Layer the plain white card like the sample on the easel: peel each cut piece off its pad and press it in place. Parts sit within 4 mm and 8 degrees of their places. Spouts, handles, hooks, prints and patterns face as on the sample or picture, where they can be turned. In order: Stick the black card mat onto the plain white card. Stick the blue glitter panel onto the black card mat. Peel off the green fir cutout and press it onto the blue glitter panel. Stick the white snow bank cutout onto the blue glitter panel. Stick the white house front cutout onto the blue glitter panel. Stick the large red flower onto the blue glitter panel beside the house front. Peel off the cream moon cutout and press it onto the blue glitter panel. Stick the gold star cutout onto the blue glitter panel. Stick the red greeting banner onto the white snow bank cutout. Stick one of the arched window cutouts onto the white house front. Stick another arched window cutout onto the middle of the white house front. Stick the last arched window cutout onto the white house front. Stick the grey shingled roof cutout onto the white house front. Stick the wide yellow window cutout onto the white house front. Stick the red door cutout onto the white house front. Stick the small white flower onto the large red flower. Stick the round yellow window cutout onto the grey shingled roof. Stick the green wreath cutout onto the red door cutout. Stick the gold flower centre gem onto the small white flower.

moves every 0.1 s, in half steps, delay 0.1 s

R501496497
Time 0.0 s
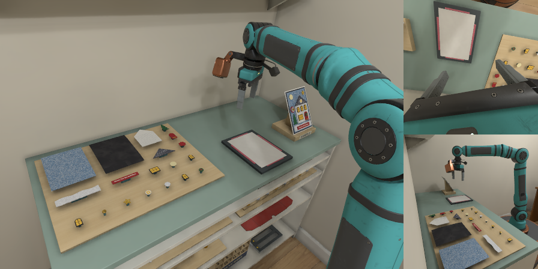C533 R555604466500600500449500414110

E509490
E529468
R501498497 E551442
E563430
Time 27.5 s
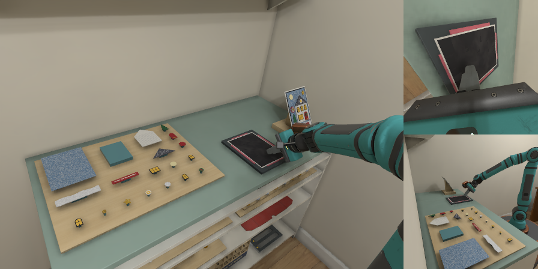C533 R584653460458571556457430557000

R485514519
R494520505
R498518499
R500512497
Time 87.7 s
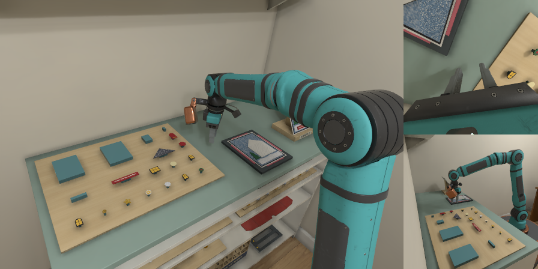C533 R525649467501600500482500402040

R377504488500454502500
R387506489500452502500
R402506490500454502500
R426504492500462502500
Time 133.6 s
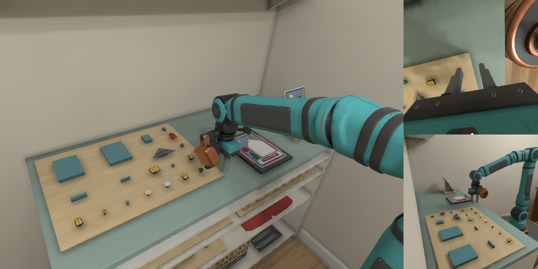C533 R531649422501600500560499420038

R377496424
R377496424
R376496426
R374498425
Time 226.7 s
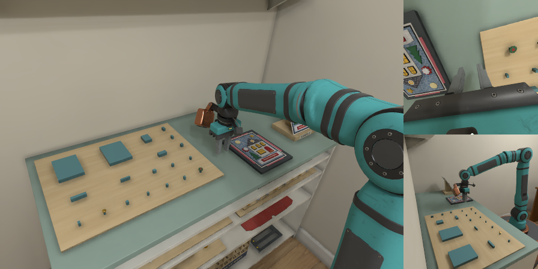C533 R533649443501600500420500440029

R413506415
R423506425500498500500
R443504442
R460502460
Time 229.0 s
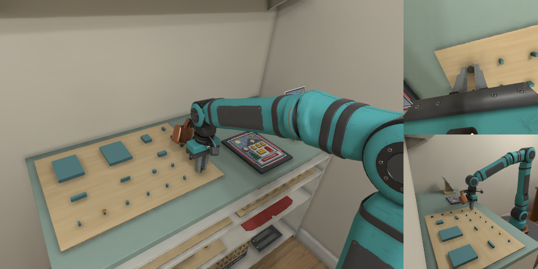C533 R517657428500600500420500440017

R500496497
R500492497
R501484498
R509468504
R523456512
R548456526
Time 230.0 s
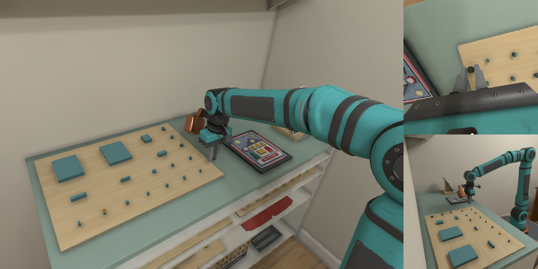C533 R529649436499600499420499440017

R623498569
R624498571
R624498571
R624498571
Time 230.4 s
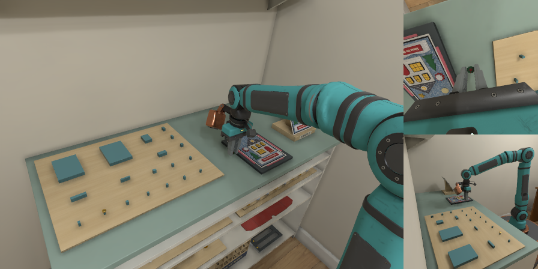C533 R552649449499600499420499440017

R623502569
R624506571
R623512570
R612514564
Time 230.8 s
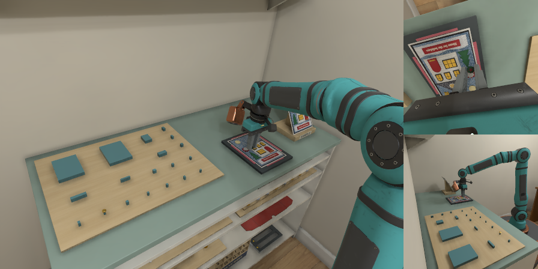C533 R569650459499600499420499440017

R598514556
R574512541
R551508528
R529502514
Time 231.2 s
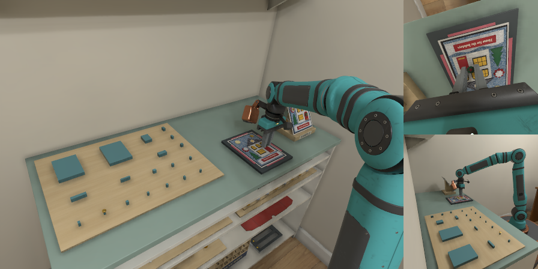C533 R585652468499600499420499440017

R515498506501500498500
hold
R503498500
hold
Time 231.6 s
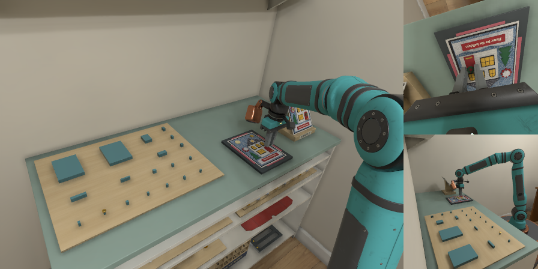C533 R587653470500600500420500440017

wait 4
R500508497
R500516497
R500522497
R502518497
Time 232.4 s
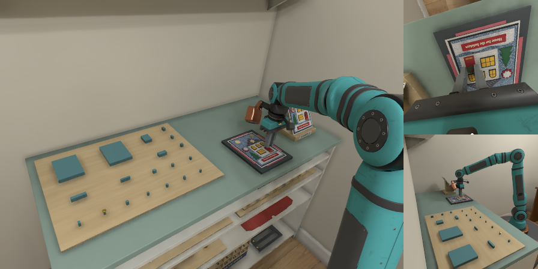C533 R587654470500600500420500440017

R502510497
hold
hold
hold
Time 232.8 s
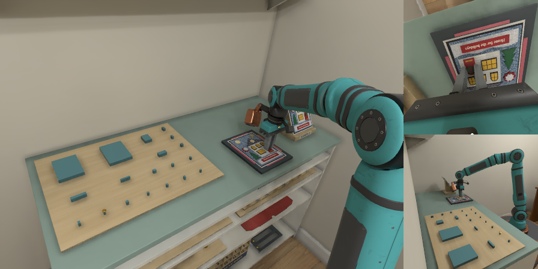C533 R588657470500600500420500440017

R500498497500500500503
hold
R500492497
R501484498
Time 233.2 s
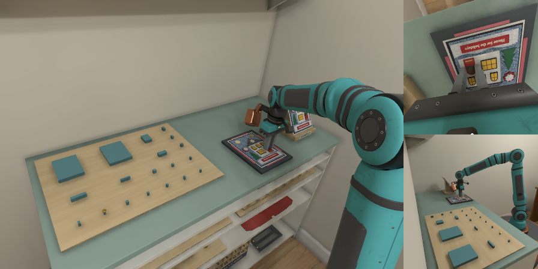C533 R587657470500600500420500440020

R501480498
R500484500
hold
hold
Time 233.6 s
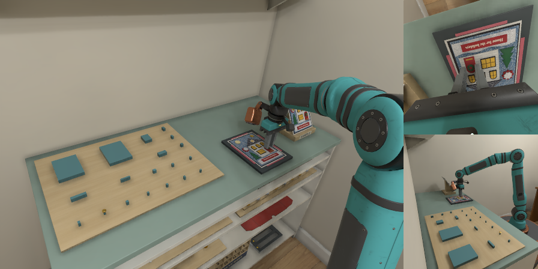C533 R587654470500600500420500440020

hold
R500496497500500500480
hold
hold
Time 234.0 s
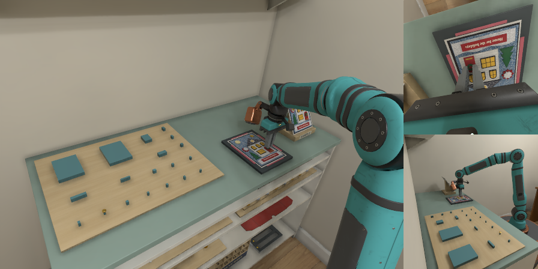C533 R587654470500600499420500440000

hold
R501502498
R501512498
R502516497
hold
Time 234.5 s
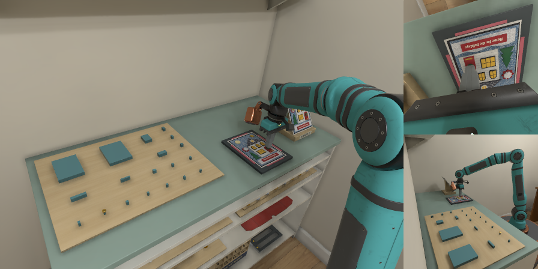C533 R587655470500600499420500440000

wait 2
R500496497
R500488497
R492472491
R479456482500500500524
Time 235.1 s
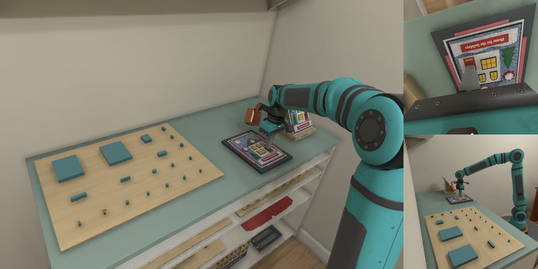C533 R587656470500600499420500440000

R453454465
R430464450
R406478435
R392490424
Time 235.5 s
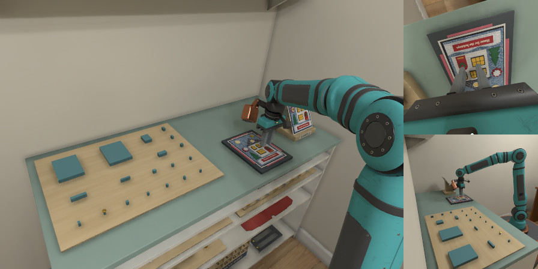C533 R581650466500600499420500440024

R384494419
R380498416
R380496416
R379498415
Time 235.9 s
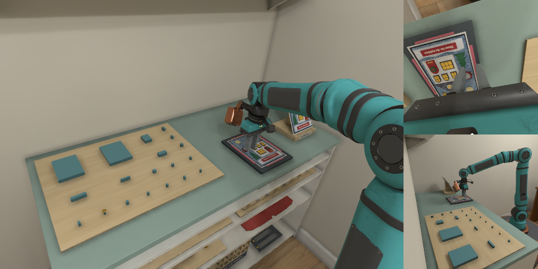C533 R560649452501600500420500440024

R379498415
R379498415
R379498415
R379496415
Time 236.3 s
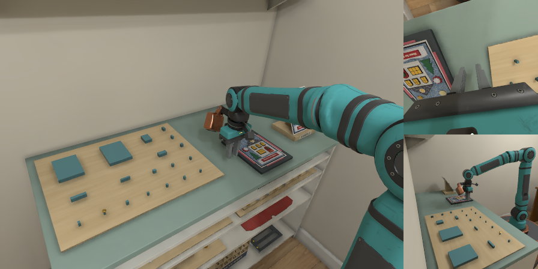C533 R543649440501600500420500440024

R379496415
R379496415
R377498414
R377498414
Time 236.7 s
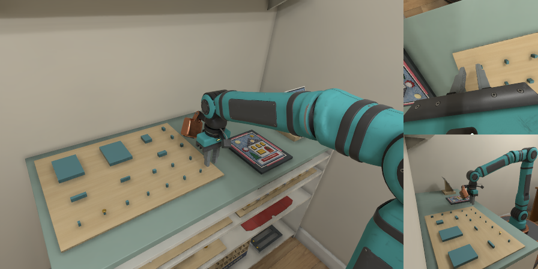C533 R520648425501600500420501440024

R379498415
R378498416
R378498416
R378498416499498502500
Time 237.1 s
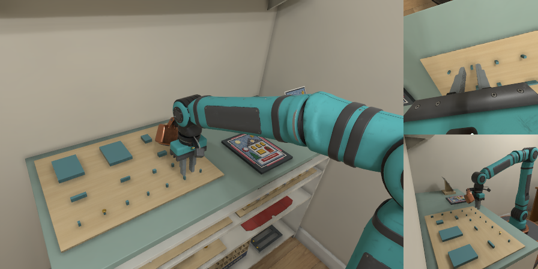C533 R503648413501600500420501440024

R376498415
R378498416
R378500416
R378500415
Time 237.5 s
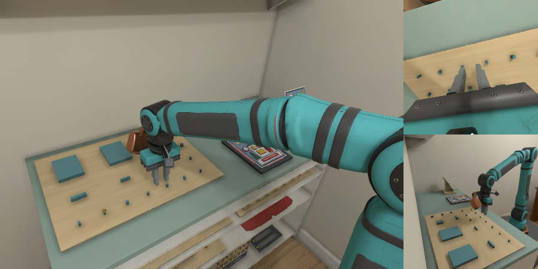C533 R480649398501600500421501439024

R378502415
R379504418
R388508425
R404508435
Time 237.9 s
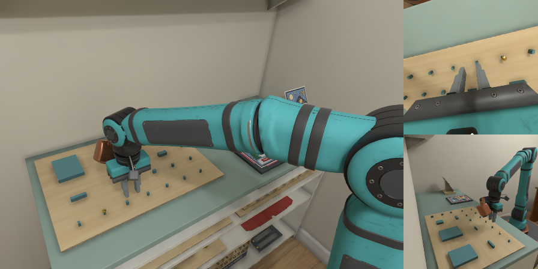C533 R463649386501600500420501439024

R427506450
R449502464
R472500481
R486498489
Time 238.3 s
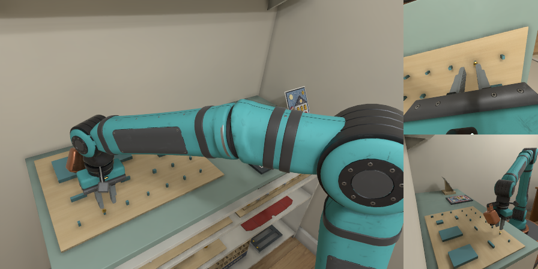C533 R449650376501600500420500439024

R495498496
hold
hold
hold
hold
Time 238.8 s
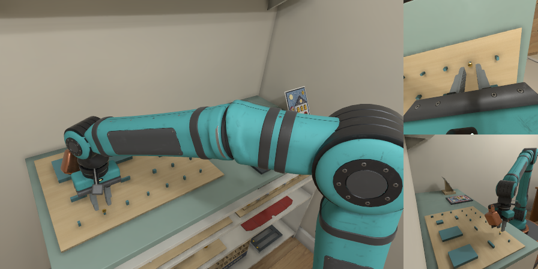C533 R447651375500600499420500439024

hold
hold
R504498501
hold
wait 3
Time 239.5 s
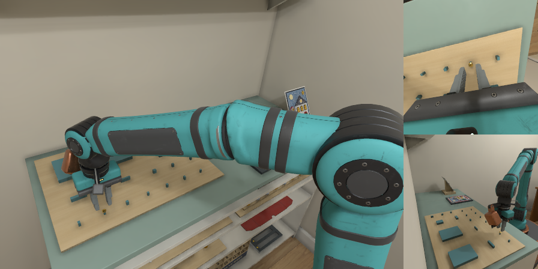C533 R447651375500600499420500439024

R502512501
R503526500
R504534501
R503528500502500501500
R503516500
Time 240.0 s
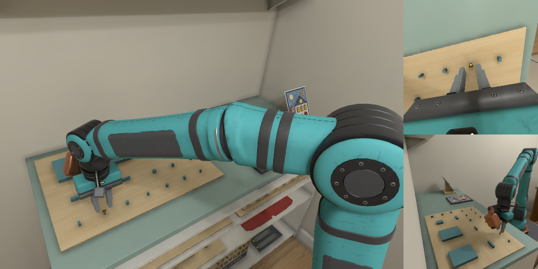C533 R448654375500600499420500439024

hold
hold
hold
R502498501500500500486
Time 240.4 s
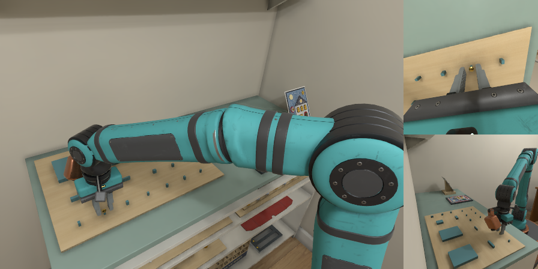C533 R448656375500600500420500439024

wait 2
R503498500500500500497
hold
R503492500
R504484501
